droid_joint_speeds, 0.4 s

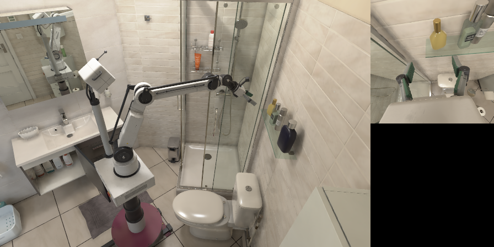R joints 21 25 87 -23 38 29, 848 -371 1517, 65 -51 -57, -61 -79 0, 95. Torso joints 457. Base. Camera -281 -1105 2299, 48 63 -62, 80 -60 1

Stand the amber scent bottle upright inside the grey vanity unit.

[0.02, 0.06, 0.10, -0.22, -0.09, 0.24, 0.25, 0.000, 0.000, 0.000, 0.000]
